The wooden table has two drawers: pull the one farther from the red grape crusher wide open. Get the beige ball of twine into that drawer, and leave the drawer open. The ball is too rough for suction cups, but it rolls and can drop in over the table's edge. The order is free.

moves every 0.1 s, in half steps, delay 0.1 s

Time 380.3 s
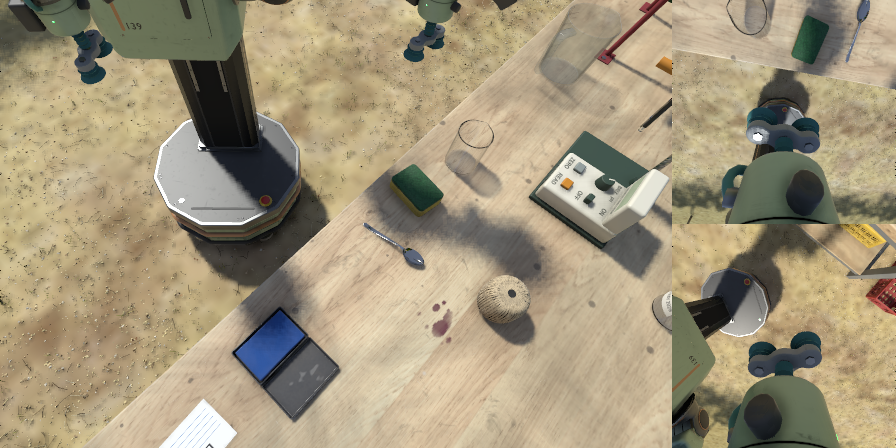C563 R426604363506600502506501400040e370551417 L543611385499600498426498433040e479549422

hold
R505510491496504495500 L504500493498500499500
R511524476490510490500 L509500480495502497500
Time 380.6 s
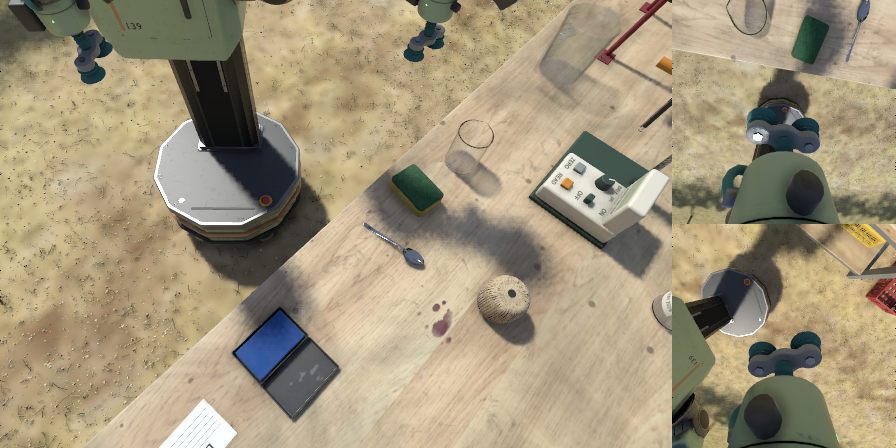C563 R427605362508600500505500400040e369551416 L543610384499600498426498433040e480549422

R520542456482518483500 L513500464490502492500
R528558436475524475500 L521500450488502489500
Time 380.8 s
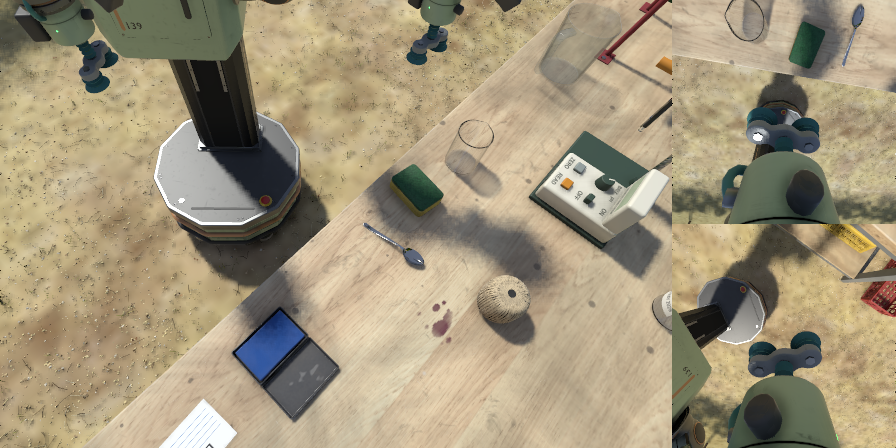C563 R429609358513599494498494400040e365553411 L544611381502600494425498434040e480549420

R534568425470528467500 L528498438484504487500
R538572423468530462500 L532498429481506485500
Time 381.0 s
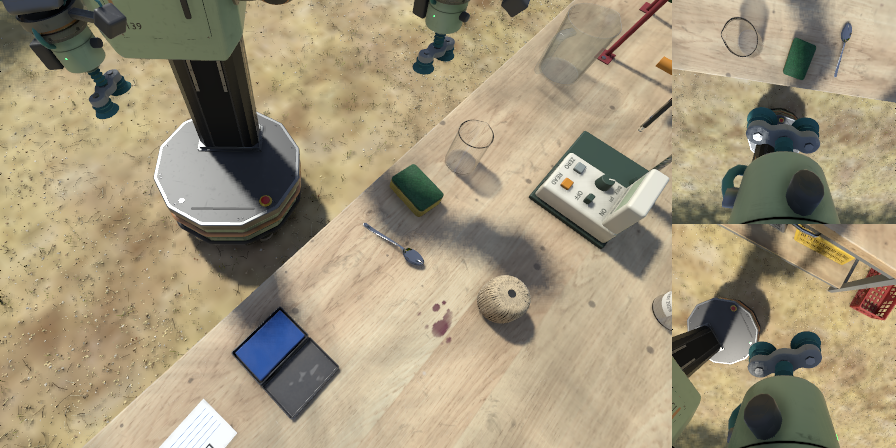C563 R432616350523596482487484402040e359558403 L547610374506599489424498435040e481551418

R540572424470530459500 L537500424477504483500
R541572422471530457500 L536500422477504483500
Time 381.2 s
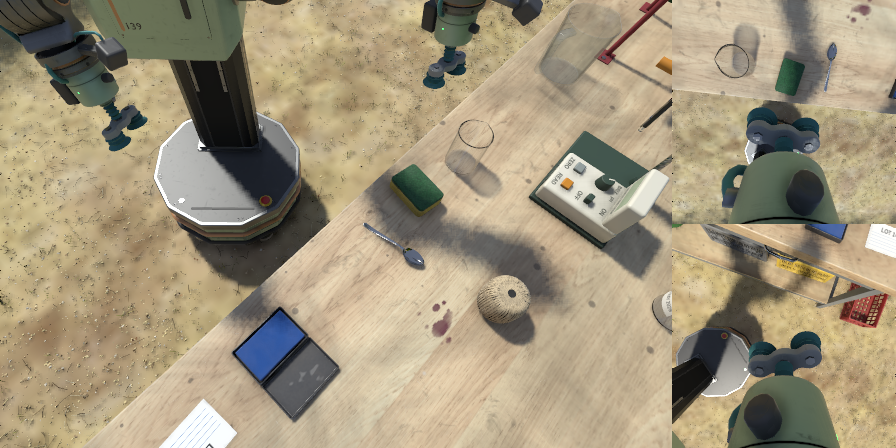C563 R437624342533589469473477406040e354565395 L551611366512598481423497437040e483552415

R539574421473528453500 L537498420477504483500
R539576421474526452500 L537498420477506483500
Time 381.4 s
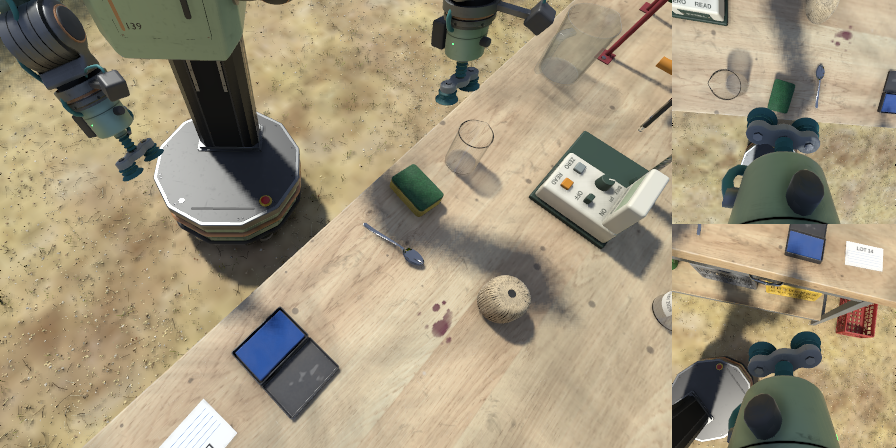C563 R441632333543579456459474412040e352572388 L555610357517595473422497438040e484554412

R539576421476524453500 L536500422478506481500
R539576421477524451500 L537500420477504480500
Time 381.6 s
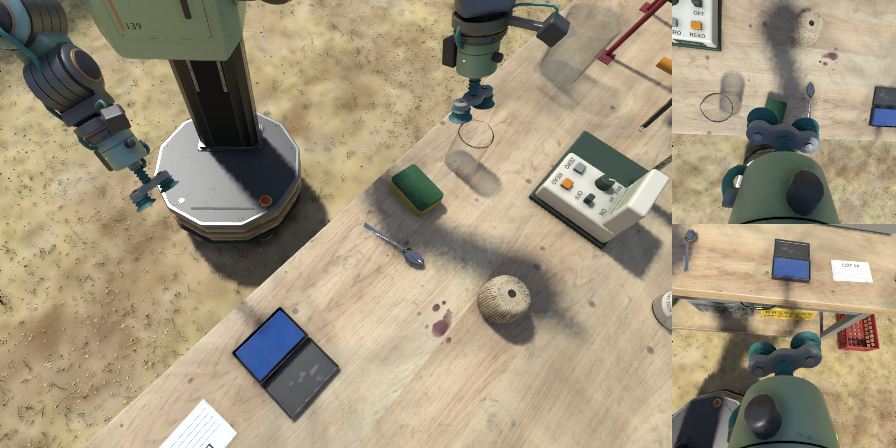C563 R445640325551567446447475419040e351581382 L559610349522591466420497440040e486557409

R539576421476520448500 L535500419478504481500
R539576421477518446500 L535498419478504481500
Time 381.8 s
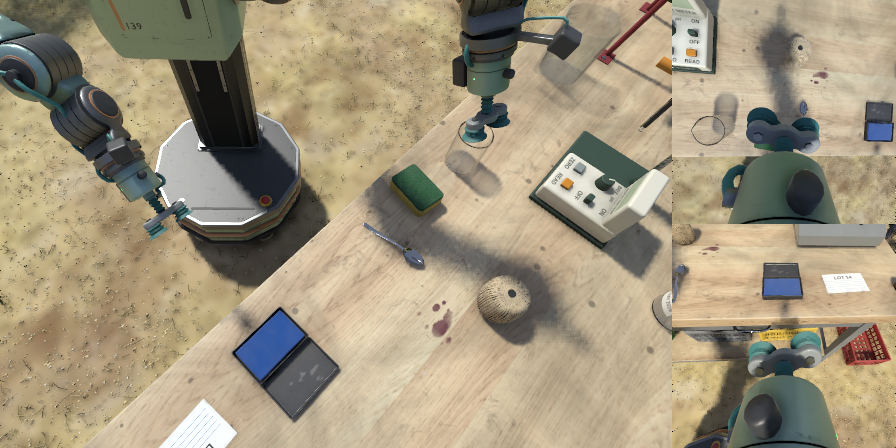C563 R449647316558552437437480425040e351593376 L563611340528587459419498441040e488560406

R538574423479516447500 L533498427480504482500
R536570426481512448500 L528498440483502486500
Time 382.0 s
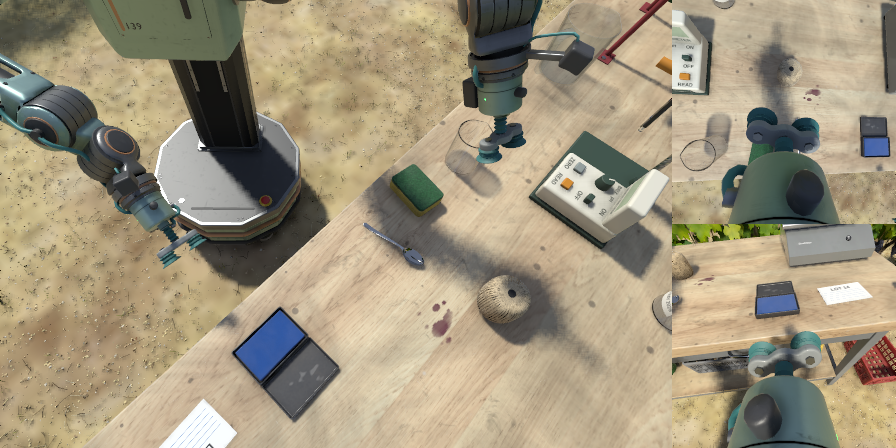C563 R454655308562535430429488431040e353606371 L566611332532582452418499443040e490563403

R529560438483508456500 L523498453486502488500
R521544454486506467500 L517500466490502490500
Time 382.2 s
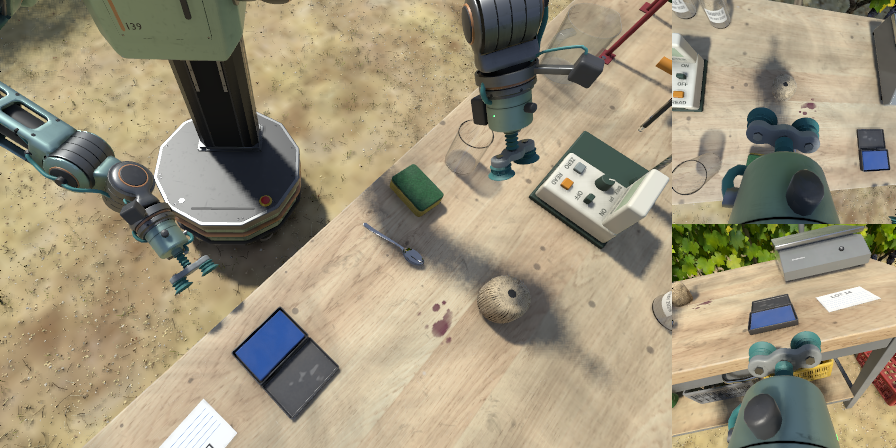C563 R457662300564521426425496434040e356619369 L569611327535578448418500443040e491565401

R513524475491504479500 L508498482
R505508491 L503498495496500498500
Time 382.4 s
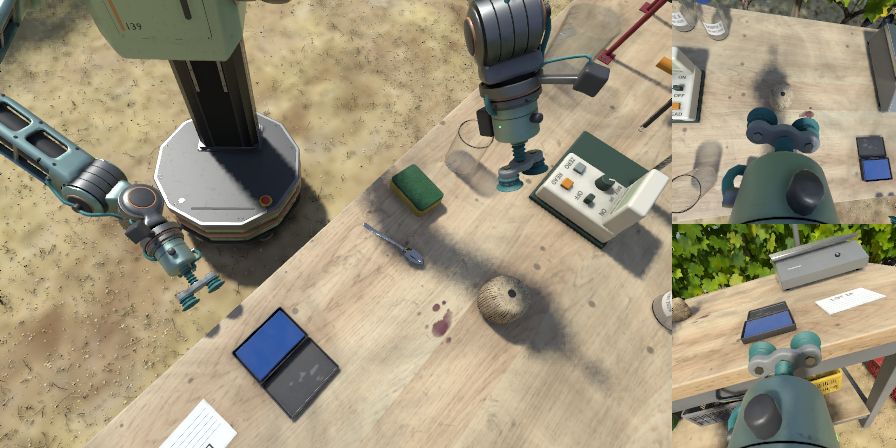C563 R458665297564514425424500435040e359626368 L570611324537576446417500444040e491566400

R501500498
hold
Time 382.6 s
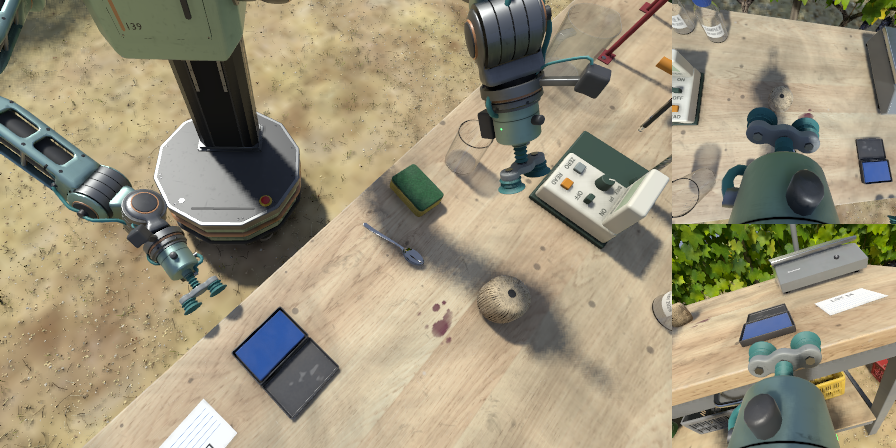C563 R458665297564512424424500435040e359627368 L570610324537575446417500444040e491566400

hold
R500500500
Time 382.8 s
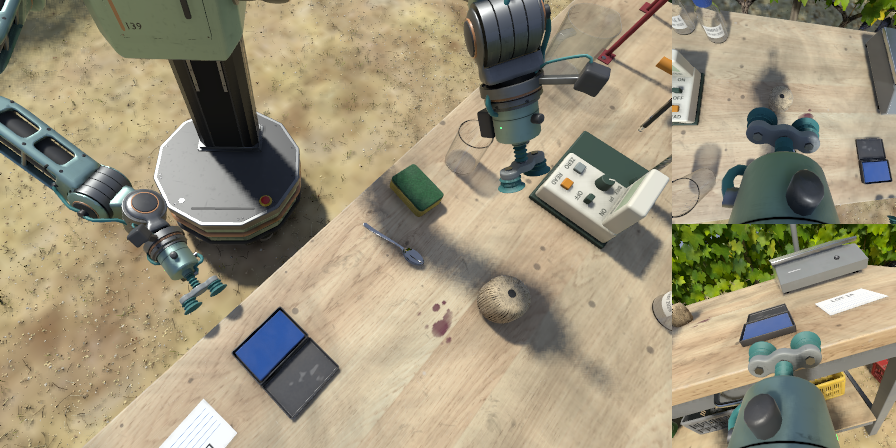C563 R458665297564512424424500435040e359627369 L570611324537575446417500444040e491566400

hold
R499506502e502502501 L499506502e499506502
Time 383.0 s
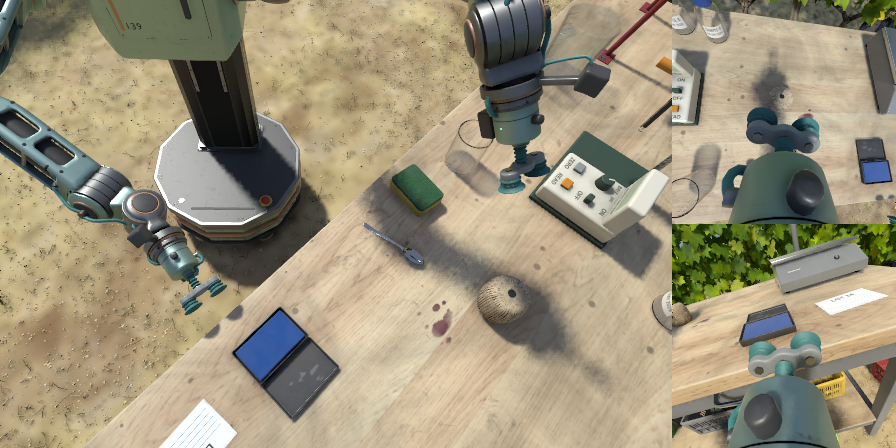C563 R459665297564512424424500435040e359627369 L570611324537575446417500444040e491566400

R499520502e502514501 L498520499e499520502
R500534500e502532501 L498534499e500534500
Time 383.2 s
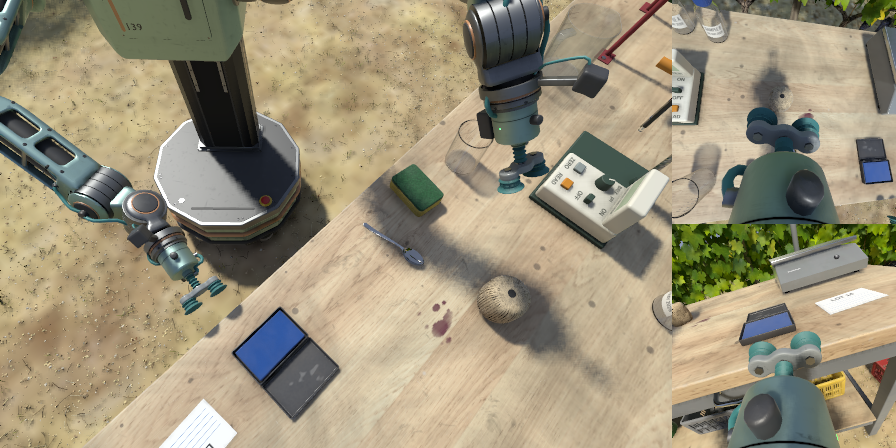C563 R458668297564512424424500435040e360628369 L570613324537575445417500444040e491568400

R501544498e502542501 L501544498e500542500
R500554500e503550499 L500554500e499546497
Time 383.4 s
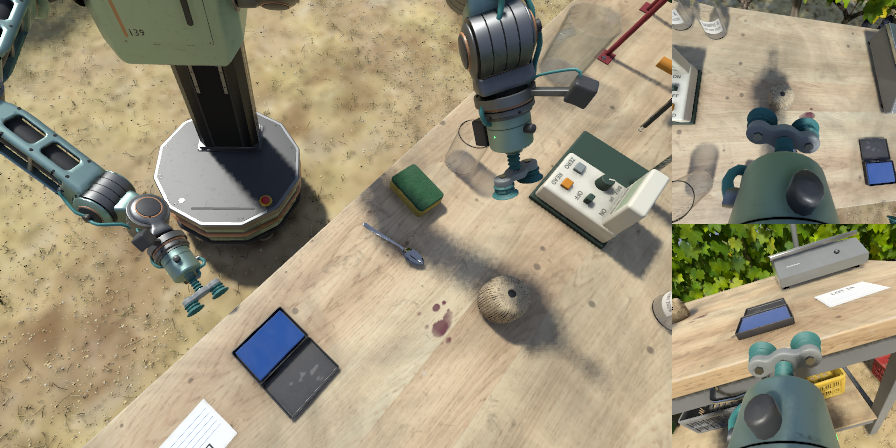C563 R458672297564512424424500435040e360633369 L570617324537575446417500444040e491572400

R500552500e502550501 L500552500e497546496
R500544500e500544500 L500544500e499542497
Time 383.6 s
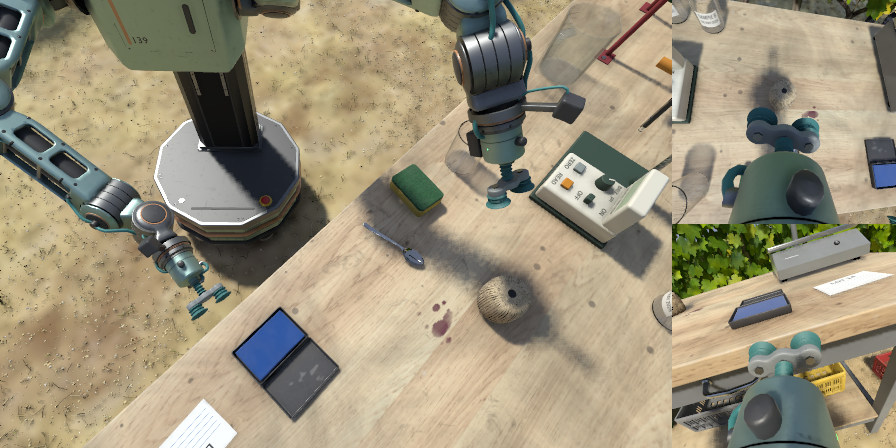C563 R458678297564512424424500435040e360638369 L570623324537575446417500444040e491577399

R500538500e500538500 L499536502e500540500
R499536502e500538500 L499536502e501540503
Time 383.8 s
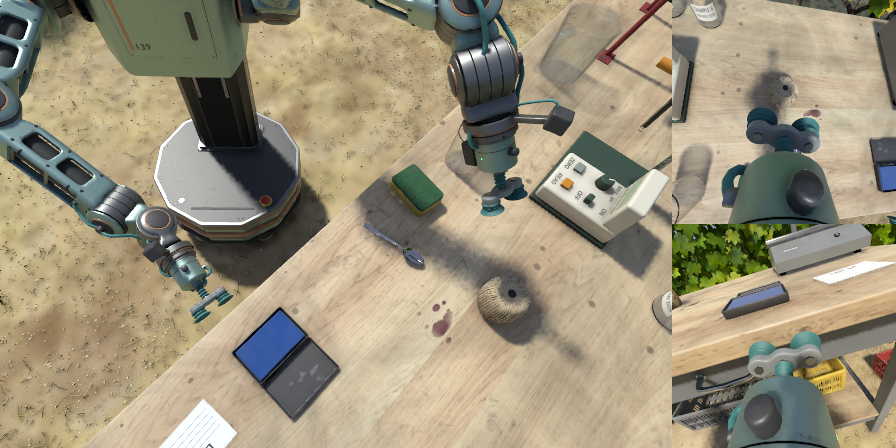C563 R458683297564512424424500435040e360642369 L570628324537575446417500444040e491582399

R499542502e500542500 L500542500e500542500
R500542500e500544500 L500544500e501542498
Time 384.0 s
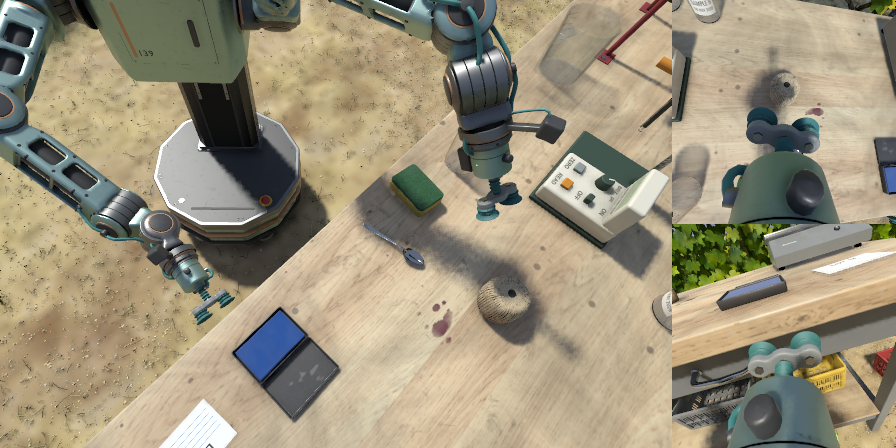C563 R458687297564512424424500435040e360647369 L570632324537575446417500444040e491586399

R501540498e500540500 L500540500e500540500
R500540500e500540500 L499538502e500540500
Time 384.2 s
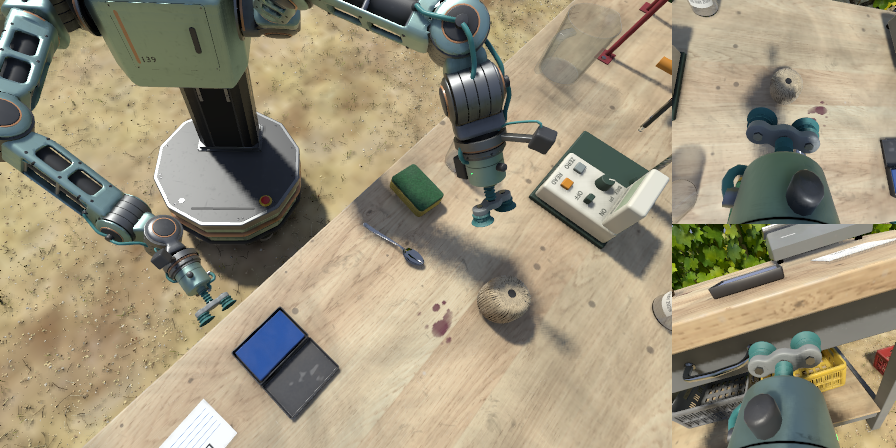C563 R459692297564512424424500435040e360652369 L570637324537575446417500444040e491591399

R499538502e500538500 L499536502e502540501
R499540502e500542500 L500540500e502542501
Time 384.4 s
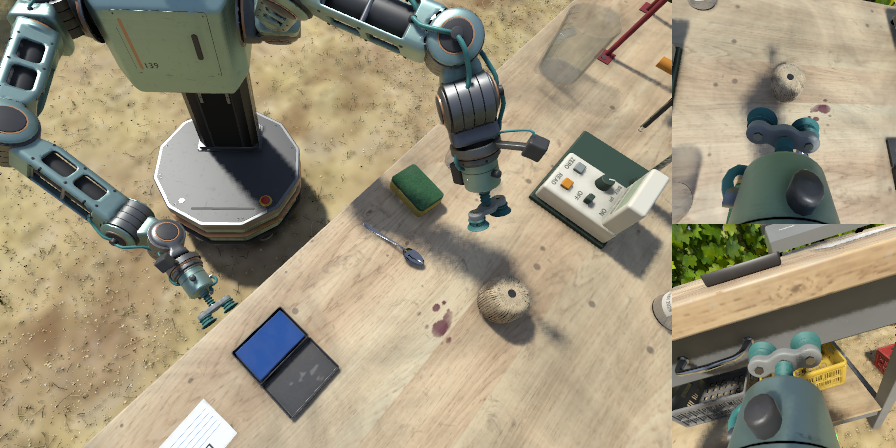C563 R458696297564512424424500435040e360656369 L570641324537575446417500444040e491595399

R500538500e498540499 L500538500e502542501
R500528500e497534501 L500528500e503538504
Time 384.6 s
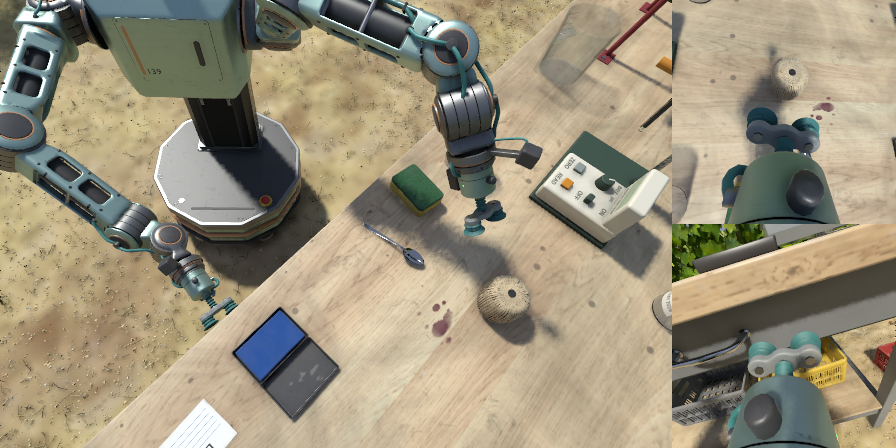C563 R458700297564512424424500435040e360660369 L570645324537575446417500444040e491600399

R500514500 L500514500e503522504
hold
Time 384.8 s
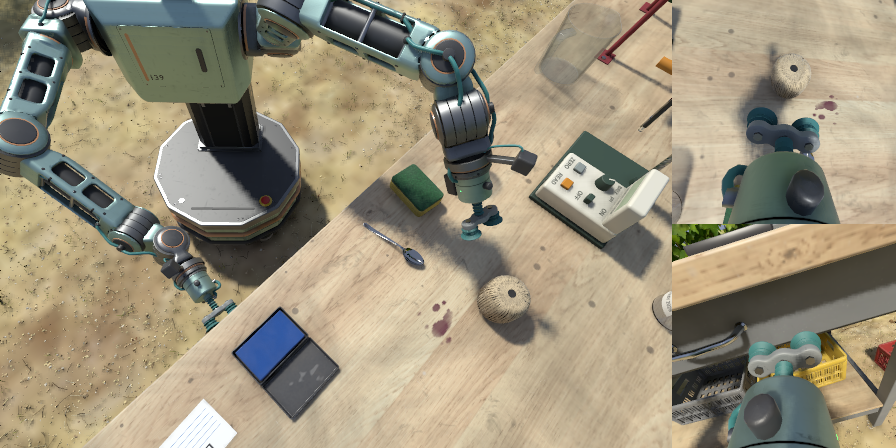C563 R458702297564512424424500435040e360663369 L570647324537575446417500444040e491603400

hold
hold
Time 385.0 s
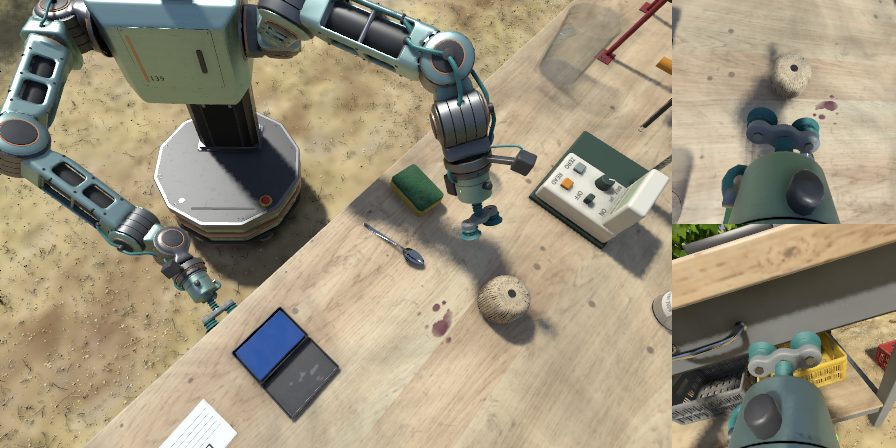C563 R458702297564512424424500435040e360663369 L570647324537575446417500444040e491602400

hold
R504500497500500500460
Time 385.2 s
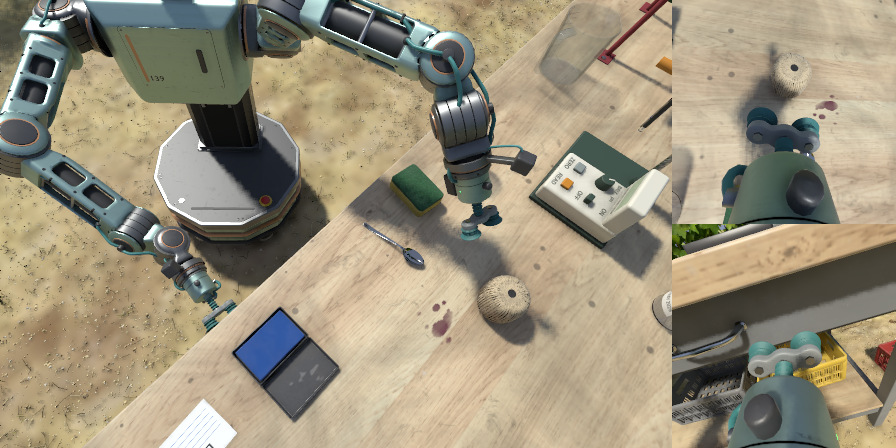C563 R458702297564512424424500435040e360663369 L570647324537575446417500444040e491603400

R517496486
R531494473498500499500
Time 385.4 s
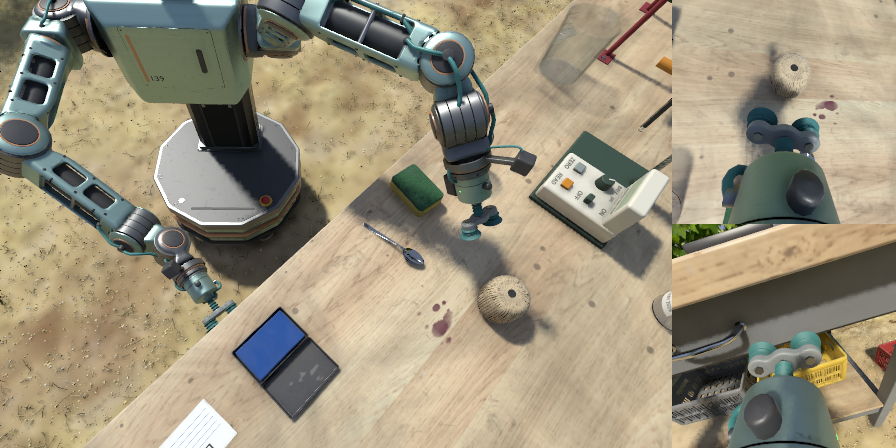C563 R460702296564512424424500435040e362663369 L570647324537575446417500444040e491603400

R541494463
R545496461498500499500
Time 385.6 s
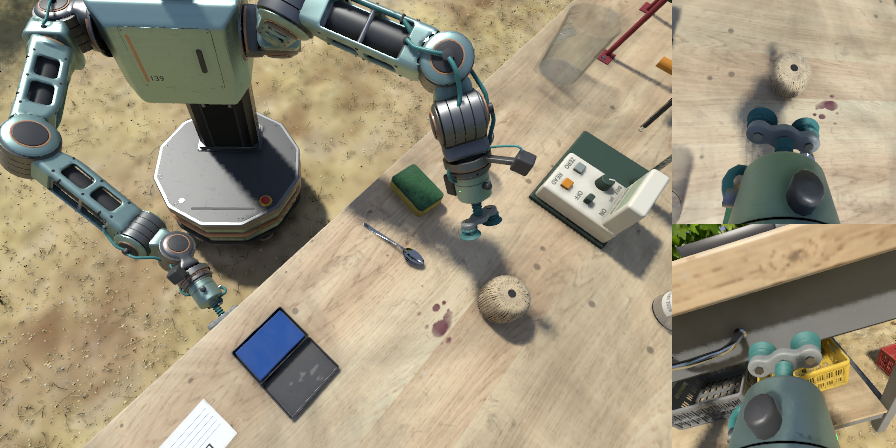C563 R464701292565512424424500435000e367665369 L570647324537575446417500444040e491603400

R544496462
R540498465498500499500
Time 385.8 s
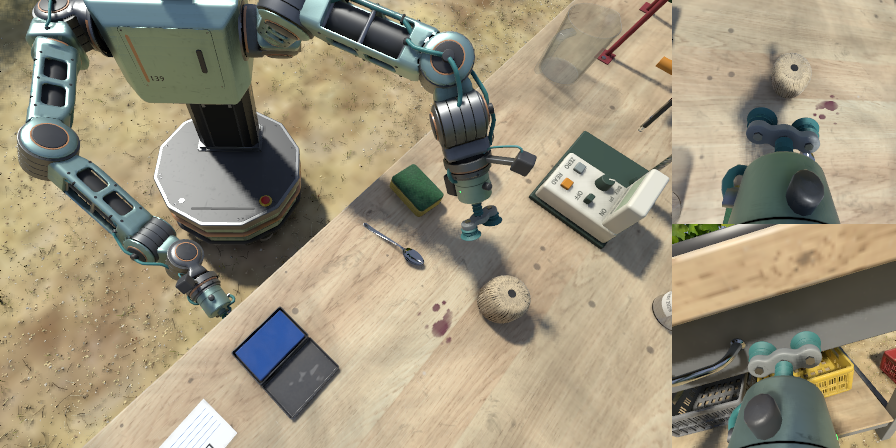C563 R469701288565511425424500435000e374668371 L570647324537575446417500444040e491603400

R530498471
R522500480
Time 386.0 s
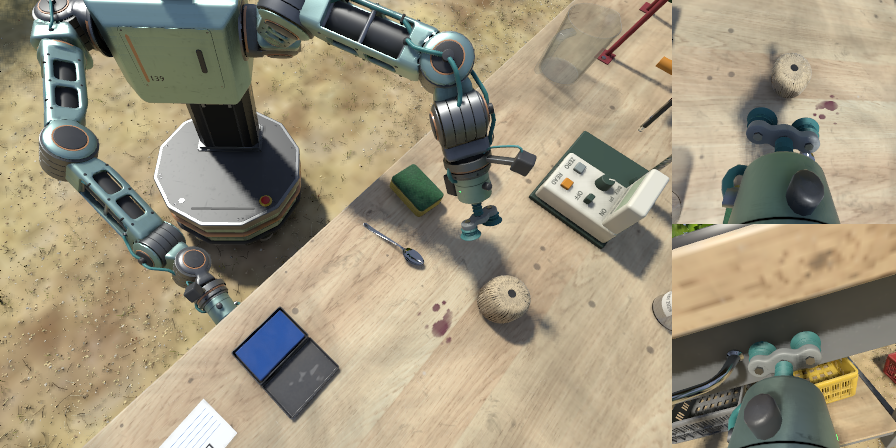C563 R473701284565510425424500435000e381672373 L570647324537575446417500444040e491603400

R516500484
R514498487
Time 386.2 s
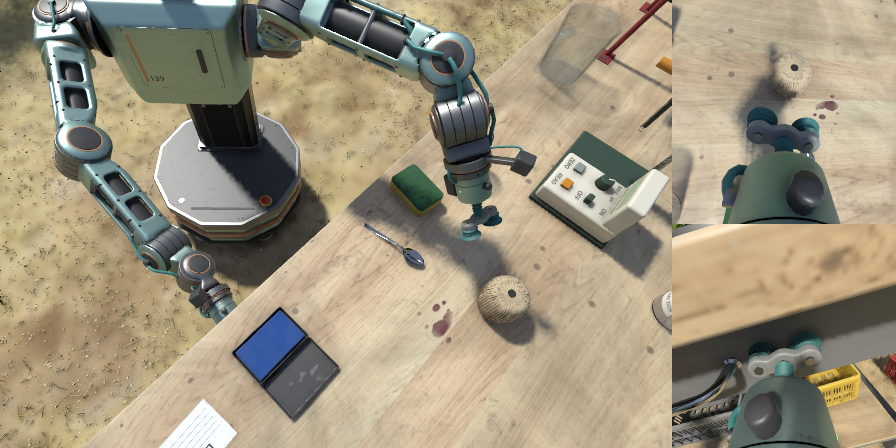C563 R474701282565511425424500435000e385674375 L570647324537575446417500444040e491603400

hold
hold
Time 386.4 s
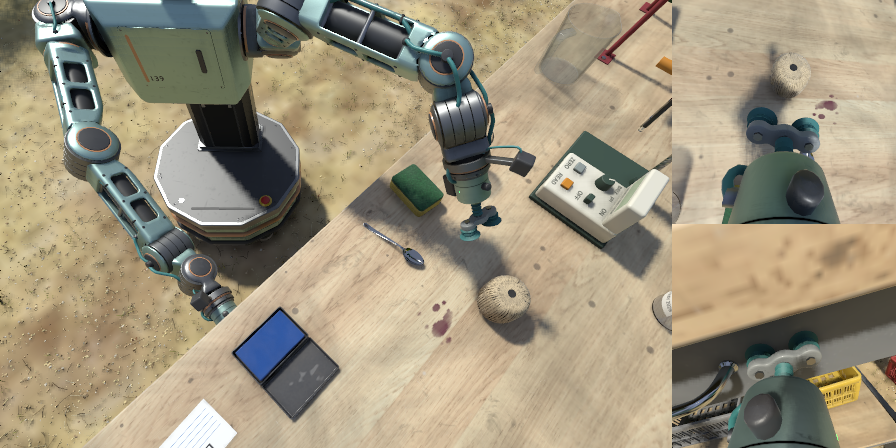C563 R474701282565510425424500435000e387675375 L570647324537575445417500444040e491603400

hold
hold
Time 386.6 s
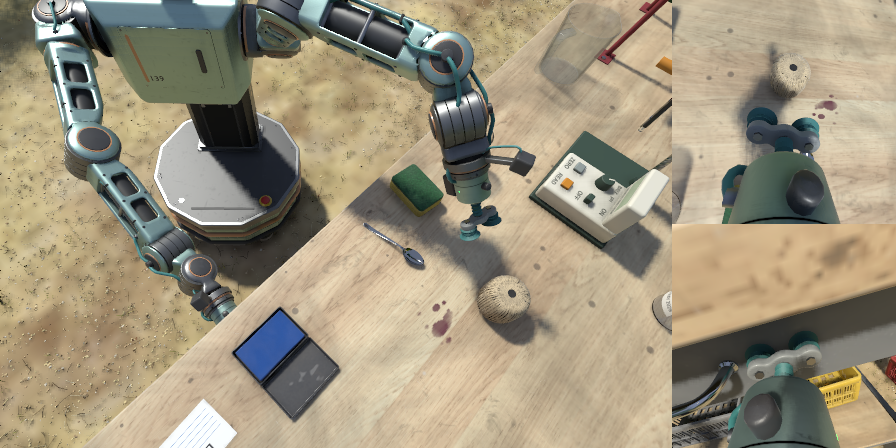C563 R474701282565510425424500435000e386675375 L570647324537575446417500444040e491603400

R496494507 L507500495498500499500
R482494520 L513502484
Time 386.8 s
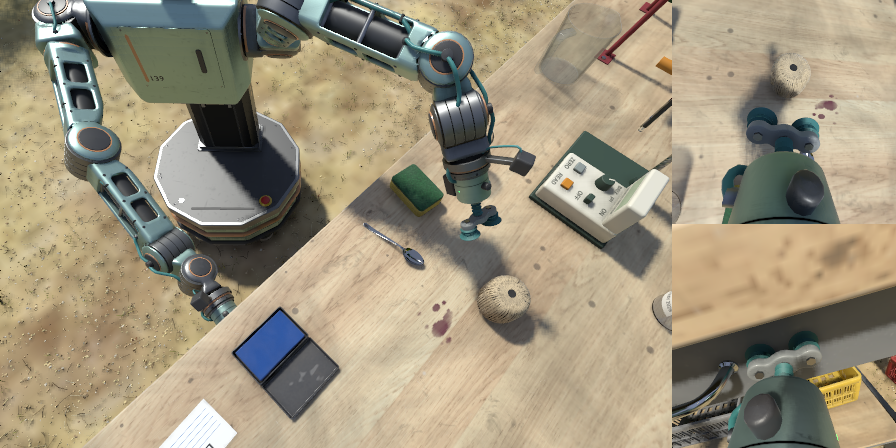C563 R474701282565510424424500435000e385674375 L571647323537575445417500444040e492603400

R462496541 L516502475496500498500
R442496559 L518496471493500496500
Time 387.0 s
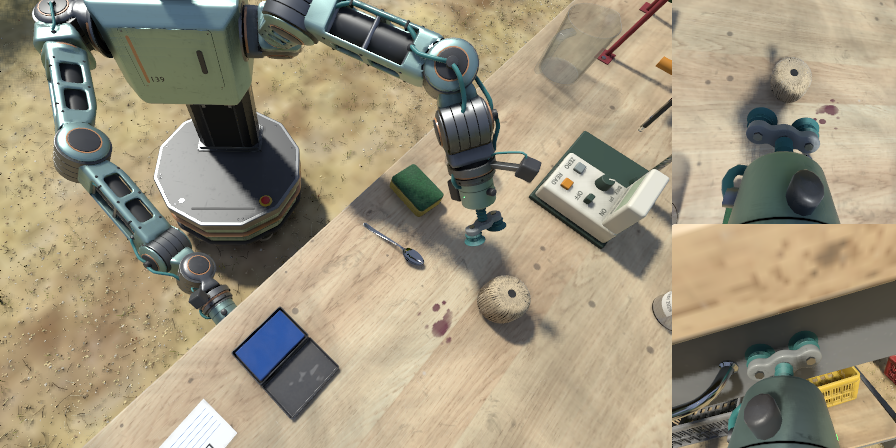C563 R471701285564510424424500435000e378670372 L573648320538574445418500443040e494604399

R430496573 L518496467493502496500
R425496573 L522500464493502496500
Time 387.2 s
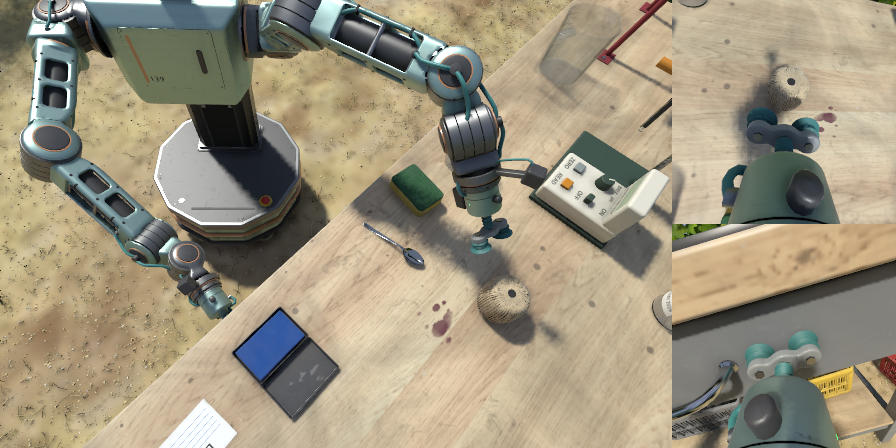C563 R463701293564510424423499436000e365665369 L575648317539573443417500444040e498607397

R429496571e407458495 L527502463493500496500
R428496572e415462501 L527502463493500496500
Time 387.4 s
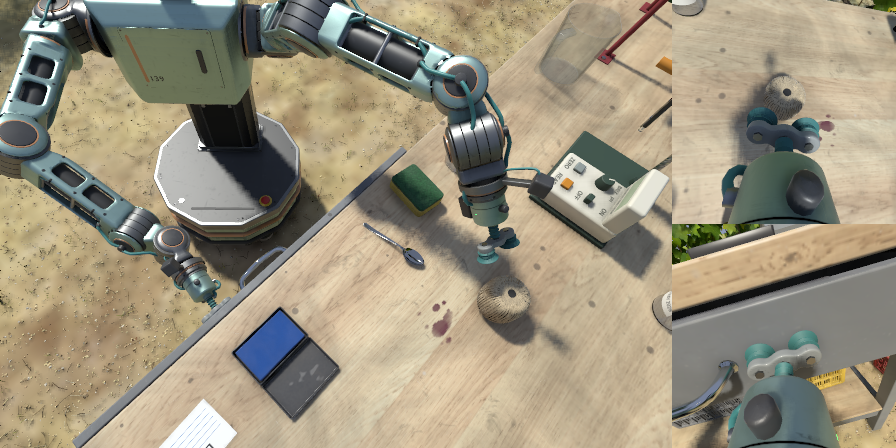C563 R454701301564510424423499436000e355661368 L578648312539571441417500444040e502610396

R426496573 L526500462492500493500
R425496575 L525502463492500493500
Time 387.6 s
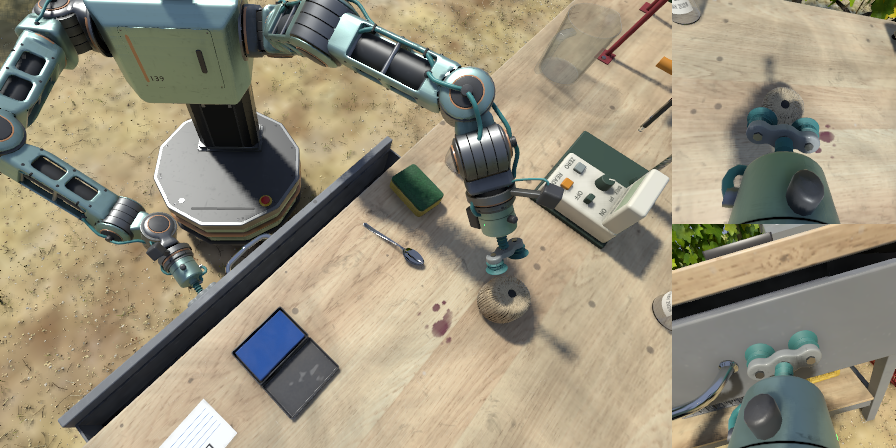C563 R446701309564510424423499436000e345657369 L581649308541569440417500444040e506614395

R426496573 L523502467493500496500
R426496573504498497500 L521506470
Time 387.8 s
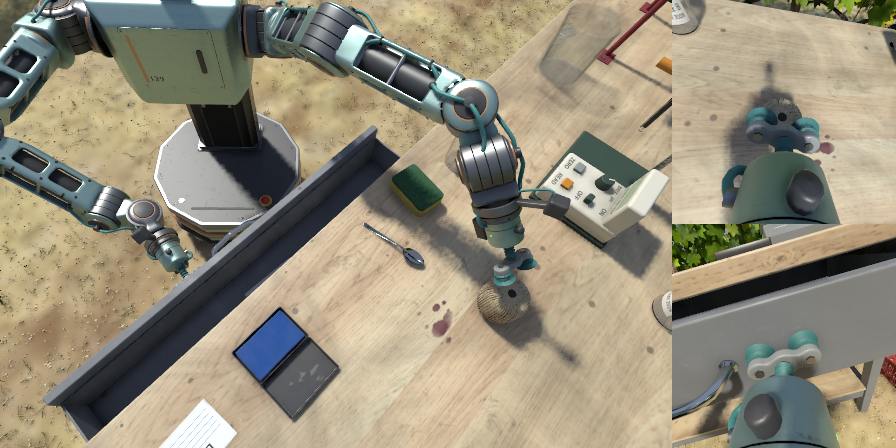C563 R438701317564510424423498436000e337655370 L583649304542567438417500444040e510617394

R425496575 L519510474496502498500
R424496577 L515510476
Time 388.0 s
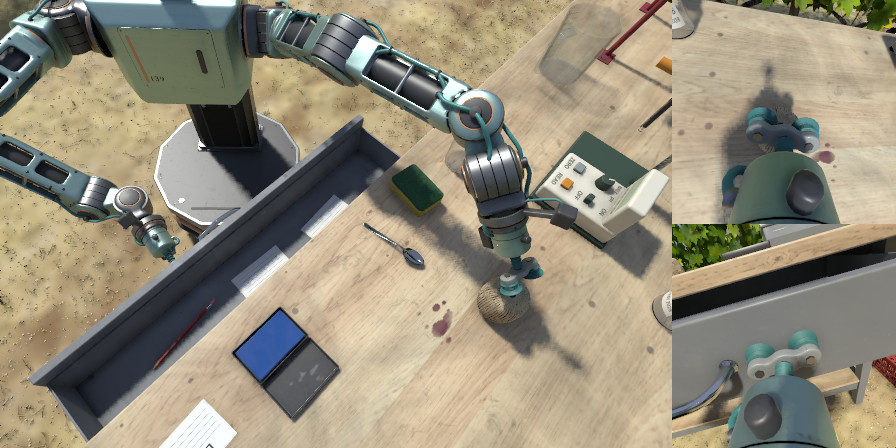C563 R429701324564510424423498436000e329654372 L585650301542566438417500444040e515622394

R424496577 L514510478
R425496575 L514512478
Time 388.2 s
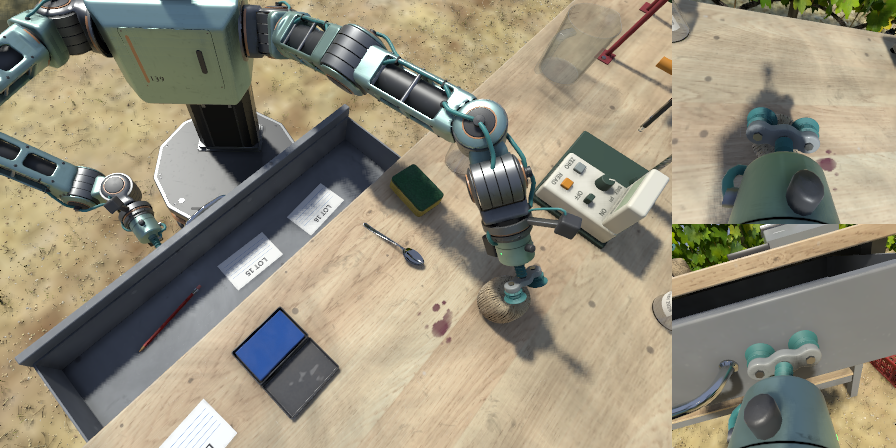C563 R421701332564510424424498436000e321655375 L586652298542566437417500445040e519627393

R425496575 L516514479
R425496575 L514514483
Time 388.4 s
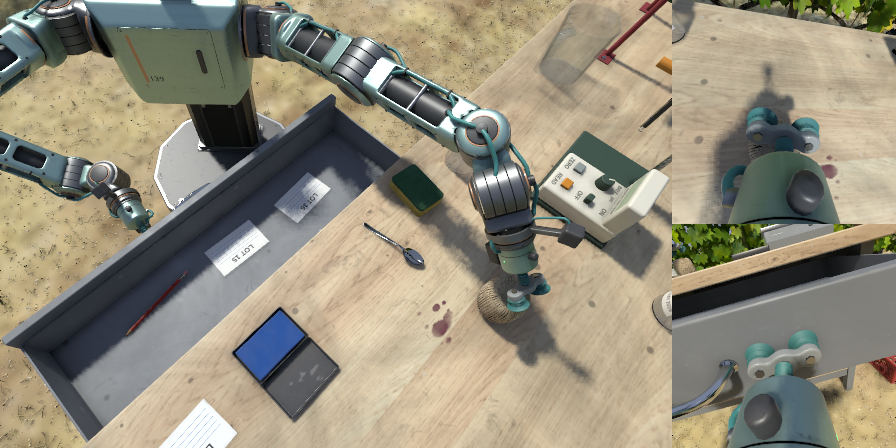C563 R412701340564510424424497435000e313657378 L588653296542566438417500445040e525634393

R425496575 L511512488
R428496572 L507512492
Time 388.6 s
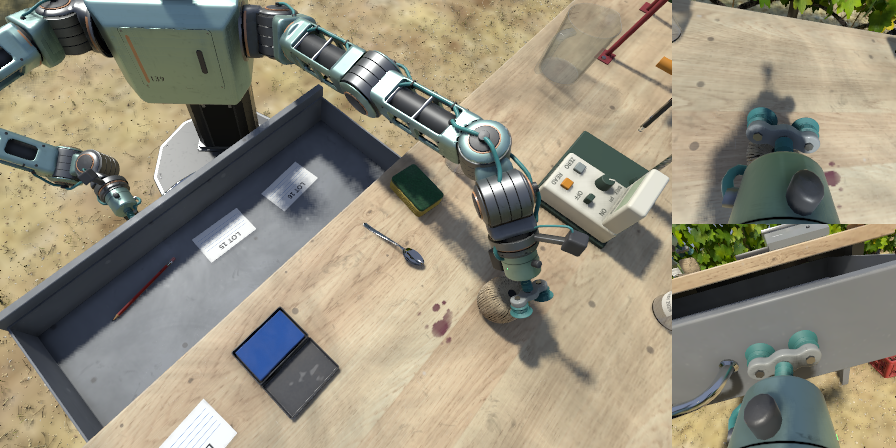C563 R404701348564510424424497435000e304661383 L589655294542566437417500445040e527639393

R438496564 L505514496
R450494553 L504516497e495498497
